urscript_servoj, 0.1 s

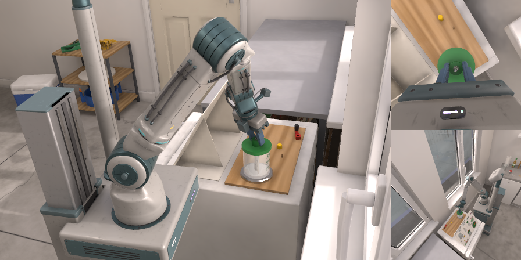R joints -4 36 61 126 109 -33 61, 337 379 156, 19 27 -94, 81 -59 0, 31. Torso joints 550. Base. Camera 477 -793 885, -25 83 -50, 97 24 -8
servoj([-0.0772, 0.6343, 1.0592, 2.1931, 1.9086, -0.5736, 1.0691])
rq_move(183)
set_torso([0.550])
set_base([0.000, 0.000, 0.0000])

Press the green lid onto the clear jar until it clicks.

servoj([-0.0787, 0.6353, 1.0584, 2.1920, 1.9084, -0.5744, 1.0692])
rq_move(120)
set_base([0.000, 0.000, 0.0004])
